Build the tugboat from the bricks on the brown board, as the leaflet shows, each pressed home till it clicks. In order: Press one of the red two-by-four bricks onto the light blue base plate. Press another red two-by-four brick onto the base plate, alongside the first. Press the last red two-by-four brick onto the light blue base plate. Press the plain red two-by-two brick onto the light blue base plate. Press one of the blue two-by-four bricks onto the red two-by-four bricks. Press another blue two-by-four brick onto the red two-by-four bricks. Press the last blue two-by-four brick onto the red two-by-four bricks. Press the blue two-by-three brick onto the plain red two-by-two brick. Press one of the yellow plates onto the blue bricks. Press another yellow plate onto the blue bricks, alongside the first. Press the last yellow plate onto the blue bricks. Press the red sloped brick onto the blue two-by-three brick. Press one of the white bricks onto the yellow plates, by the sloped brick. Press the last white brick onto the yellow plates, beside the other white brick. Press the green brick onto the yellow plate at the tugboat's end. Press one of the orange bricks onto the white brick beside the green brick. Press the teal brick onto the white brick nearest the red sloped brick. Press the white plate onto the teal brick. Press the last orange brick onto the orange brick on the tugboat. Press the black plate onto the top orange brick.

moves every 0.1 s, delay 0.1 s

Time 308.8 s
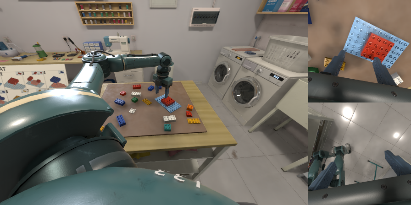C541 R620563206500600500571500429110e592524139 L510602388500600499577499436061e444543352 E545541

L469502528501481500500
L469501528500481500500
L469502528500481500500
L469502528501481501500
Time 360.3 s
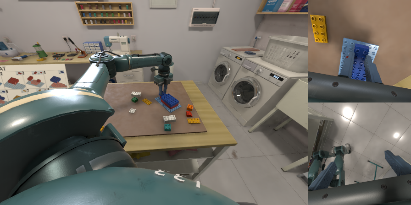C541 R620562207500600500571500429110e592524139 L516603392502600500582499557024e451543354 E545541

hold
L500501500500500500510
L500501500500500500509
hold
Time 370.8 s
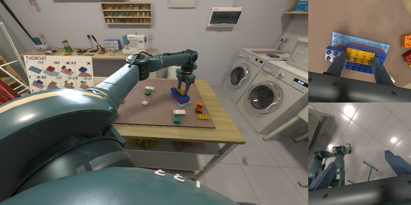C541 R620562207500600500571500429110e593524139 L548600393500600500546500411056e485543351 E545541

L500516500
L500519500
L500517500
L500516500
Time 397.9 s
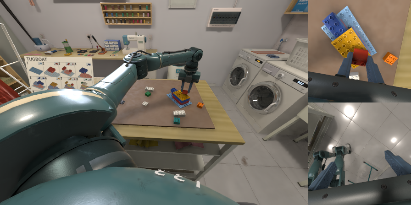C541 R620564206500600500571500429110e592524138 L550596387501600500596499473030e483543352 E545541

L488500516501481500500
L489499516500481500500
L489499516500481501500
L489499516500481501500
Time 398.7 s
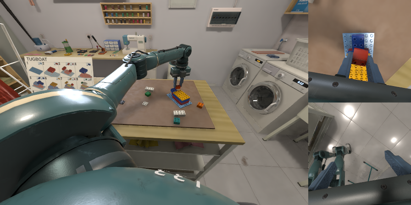C541 R620564206500600500571500429110e592524138 L540596402500600500596500530030e483543352 E545541

L494511509501485500500
L497509505501492500500
hold
L500500500500500500500
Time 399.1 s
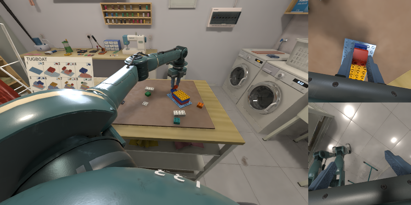C541 R620564206500600500571500429110e592524138 L538599405500600501589500546030e484545352 E545541

hold
hold
L500503499499500499500
L500507499498500498500e498501500
L499508500e498500500
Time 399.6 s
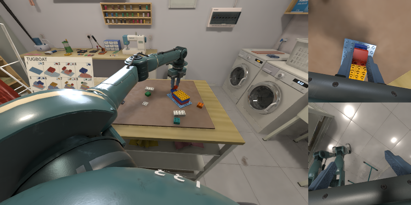C541 R620564206500600500571500429110e592524138 L538601405501600499589499546030e484545352 E545541

L499506501
L500503500
hold
hold
L500507500
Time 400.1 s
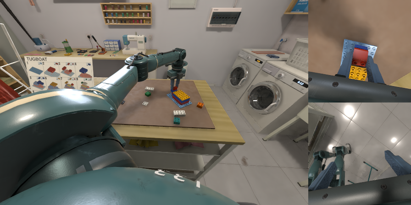C541 R620563207500600500571500429110e593524139 L537602405502600499589499546030e484545352 E545541

L500512500
L500515500
L500516500
L500517500
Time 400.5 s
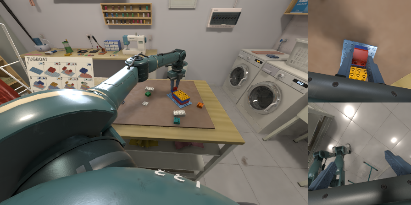C541 R620564207500600500571500429110e593525139 L538603405502600499589498546030e484546352 E545541

L500516500
L500510500
L500503500
L500502500
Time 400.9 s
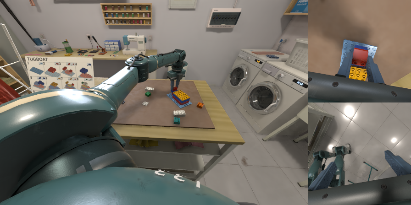C541 R620564207500600500571500429110e593525139 L538602405502600499589498546030e484546352 E545541

hold
hold
L500502499500500500510
L500502499500500500509
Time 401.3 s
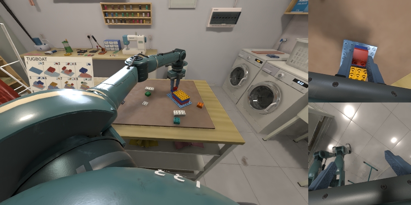C541 R620563207500600500571500429110e593524139 L537602405502600499589499546031e483546352 E545541

L500501500
hold
L500492498500501500500
L500480495500502500500
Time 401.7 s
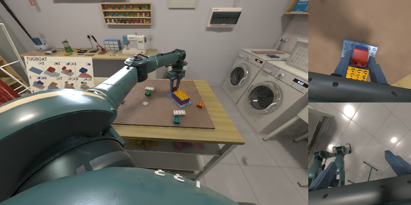C541 R620563206500600500571500429110e592524138 L537603404502600499589499546039e483545352 E545541

L501477485500505500500
L501486468500508501500
L501495455500510501522
L501499448500511500500e468496503
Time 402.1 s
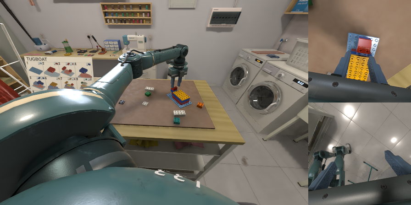C541 R620563206500600500571500429110e592524138 L538595395501600500593499538039e472543354 E545541

L501499445499512500500
L501498443499512501500
L502500444500512501500
L502508446500513500500
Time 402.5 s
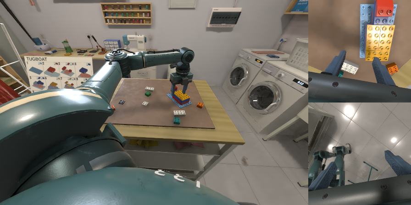C541 R620563206500600500571500429110e593524138 L538594372500600500598500521061e464542355 E545541

L501517453499512500500
L501525471499509500500
L501527487499507500500
L500517496
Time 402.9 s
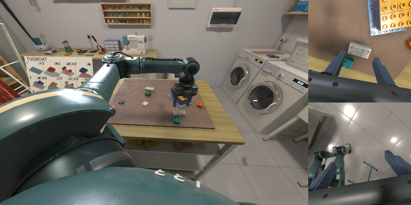C541 R620563206500600500571500429110e592525139 L538602355500600500600499505061e462546355 E545541

hold
hold
hold
L500506501
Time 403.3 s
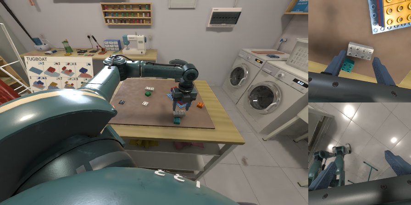C541 R620563206500600500571500429110e592524138 L538605355501600500600499503061e462546355 E545541

L501511501
L501513501
L500511501
L500507500
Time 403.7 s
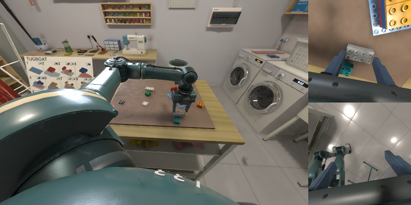C541 R620563206500600500571500429110e592524138 L538610355501600500600499503061e463548354 E545541

L500504500500501500500
hold
hold
L500500500500500500460
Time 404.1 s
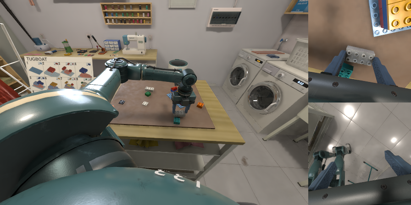C541 R620563206500600500571500429110e592524138 L538611355501600500600499502061e463549354 E545541

L500500500500500500460
L500500500500500500460
L500500500500500500490
L500500500500500500490
L500500500500500500490
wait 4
L500488500500498500500e500490501
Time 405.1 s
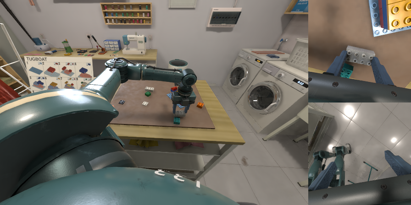C541 R620563206500600500571500429110e592524138 L538611355501600500600499502056e463549354 E545541

Re500499500 L500475501500496500500e500486501
L501464508500492500500
L502462517500489501500
L503472532500488501500
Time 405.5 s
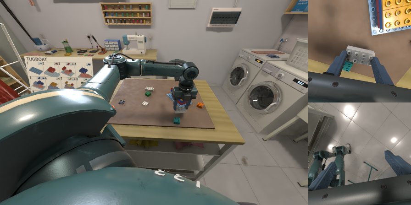C541 R620564206500600500571500429110e593525139 L539600358501600500599499511056e463543355 E545541

L505484543500488500500
L505493549501487500500
L505495550501487500500
L505496549501488500500
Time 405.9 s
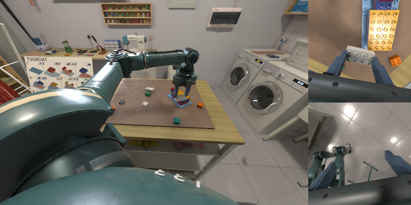C541 R620564206500600500571500429110e592525138 L541593376500600499596500529056e470542354 E545541

L505497547501489500500
L504504536501491500500
L502510523501493500500
L501509511
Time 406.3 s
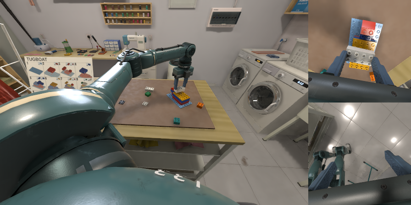C541 R620564206500600500571500429110e592525138 L543593393500600499590501544056e480542353 E545541

L500504504
hold
hold
L500503499500500499500
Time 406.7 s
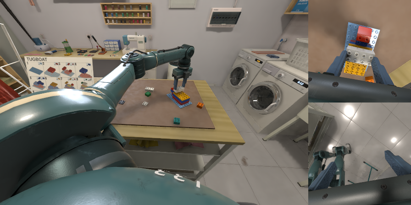C541 R620564206500600500571500429110e592525138 L543595395500600500589500545056e480543353 E545541

L500506499499500498500
L500507500
L500506501
L500503500
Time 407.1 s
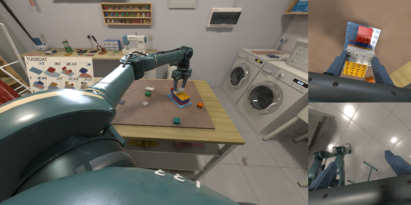C541 R620564206500600500571500429110e592525138 L543597395501600499589499545056e480544353 E545541

hold
hold
L500507500
Re500501500 L500512500e500501500
L500516500
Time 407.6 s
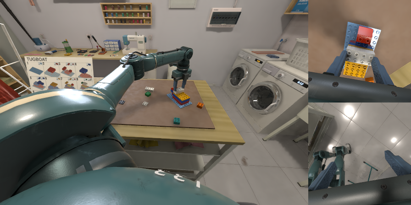C541 R620564207500600500571500429110e593525139 L543598395502600499589499546056e480544353 E545541

L500519500
L500517500
L500516500
L500509500
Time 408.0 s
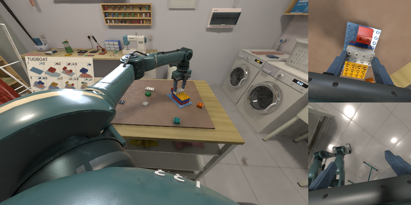C541 R620564207500600500571500429110e593525139 L543598395502600500589498546057e480544354 E545541

L500502500
L500501500
hold
hold
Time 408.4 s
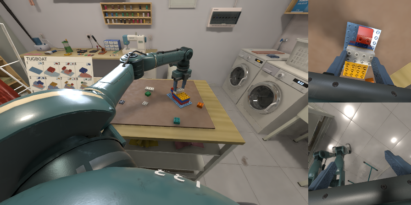C541 R620563207500600500571500429110e593524139 L543598395502600499589499545056e479543353 E545541

L500501500500500500510
L500501500500500500508
hold
hold
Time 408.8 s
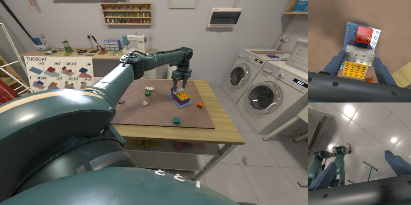C541 R620563206500600500571500429110e592524138 L543598395502600499589499545064e479543353 E545541

L498494500500502500500
L496483502500505500500
L486481507500509500500
L470490514500513500500
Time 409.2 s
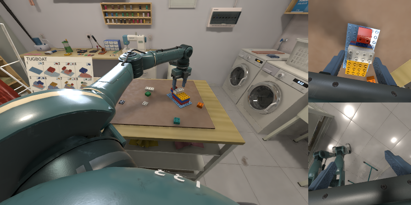C541 R620563207500600500571500429110e592524139 L540593396501600499592499539064e477541353 E545541

L460500519500516500497
L456505521500517501500
L456506520500518501500
L456506520500518500500e476500501
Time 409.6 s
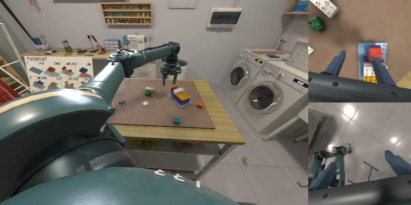C541 R620563206500600500571500429110e592524138 L522594405501600500599499515061e465542355 E545541

L456506521500517500500e478500500
L457506521500517500500e481502499
L458508520500517500500e485503499
L459511519500518500500e487503499
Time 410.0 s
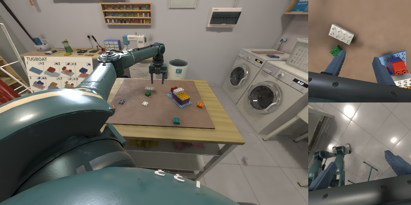C541 R620563206500600500571500429110e592525138 L503597414501600499599499489061e457543354 E545541

L467516515500516501500
L480521509501512501500
L492518504501507500500
L497509502
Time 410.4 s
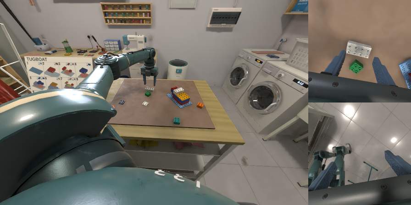C541 R620564206500600500571500429110e592525138 L494605418500600500596500471061e454546354 E545541

hold
hold
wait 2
L501506500
L501511500
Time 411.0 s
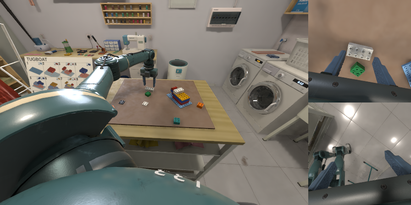C541 R620564206500600500571500429110e592525138 L494605419500600500596500471061e455547354 E545541

L500513500
L500511500
L500507500
L500503500500501500500
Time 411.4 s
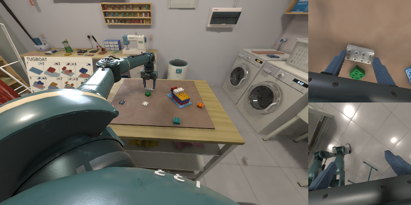C541 R620564206500600500571500429110e592525138 L494611419500600500596500471061e455549354 E545541

hold
hold
L500500500500500500460
L500500500500500500460
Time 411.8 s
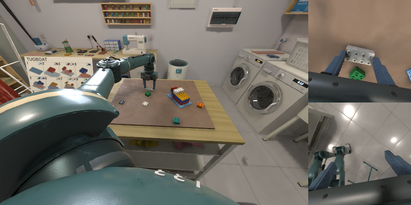C541 R620564206500600500571500429110e592525138 L494611419500600500595500470061e455549354 E545541

L500500500500500500460
L500500500500500500490
L500500500500500500490
L500500500500500500490
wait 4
L500488500500498500500
L501474499500495500500
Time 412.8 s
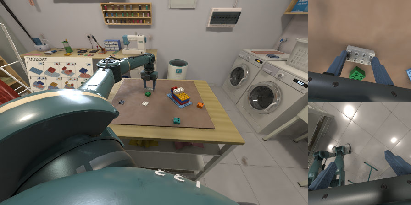C541 R620564206500600500571500429110e592525138 L494611419500600500596500470056e455548354 E545541

L508463495500490500500
L517460490500487500500
L530468484500485500500
L539481478500485500500e510490501
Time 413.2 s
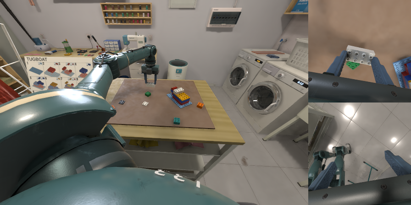C541 R620564206500600500571500429110e592525138 L499595416500600501599500486056e455543354 E545541

L544489475500485500500e513491501
L545490474500485500500
L544490474499485500500
L544491474499485500500
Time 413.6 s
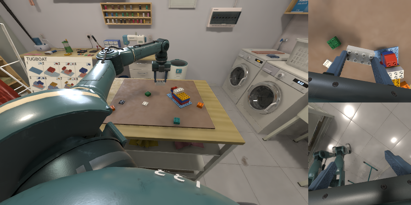C541 R620563206500600500571500429110e593525138 L517589405500600501600500508056e462540355 E545541

L545491474500485500500
L545491474500485500500
L544493475500485500500
L541498477500485500500e528495495
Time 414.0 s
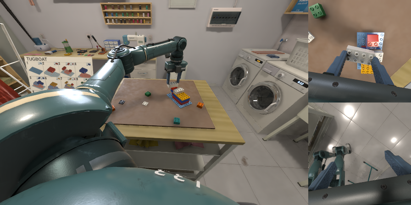C541 R620563206500600500571500429110e593525138 L536585393500600500595500530056e474538354 E545541

L529509483500488500500
L515517491500492499500
L505514497500496499500
L501505500
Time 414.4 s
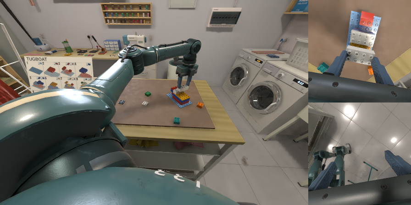C541 R620563206500600500571500429110e592525138 L547590387500600500590500544056e479539353 E545541

hold
L500500500
L500501500
L499505500
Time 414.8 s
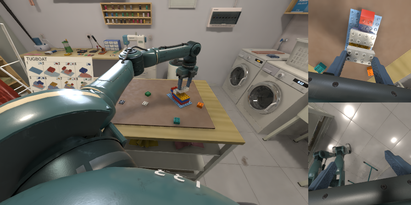C541 R620563206500600500571500429110e593525138 L547590387501600500589500545056e479540353 E545541

L499509500499499499500
L499511501
L499511502500500500500
L499509502
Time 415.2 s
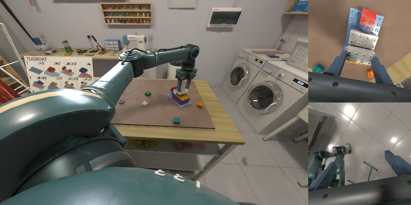C541 R620563206500600500571500429110e593525138 L547594387501600499589499545056e479542353 E545541

L500507501
L500506500
L500505500
hold
